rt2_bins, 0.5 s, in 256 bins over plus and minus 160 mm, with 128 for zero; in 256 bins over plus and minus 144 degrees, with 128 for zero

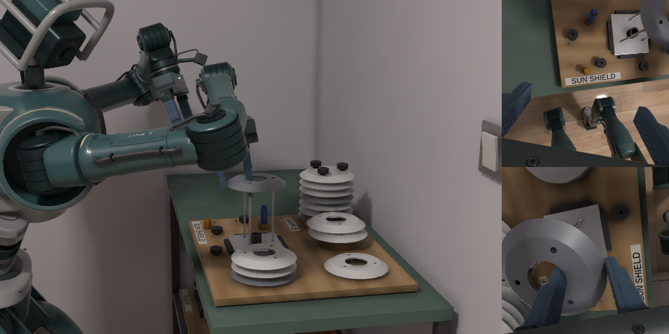R 413 -89 167, 17 -1 -99, -98 5 -17, 43. L 344 110 240, 28 -29 -92, -38 -91 17, 110. Base. Camera 77 -1545 582, 24 94 -25, 97 -24 0

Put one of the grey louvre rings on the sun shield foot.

0 128 129 118 128 128 128 191 128 128 128 128 128 128 0 128 128 128
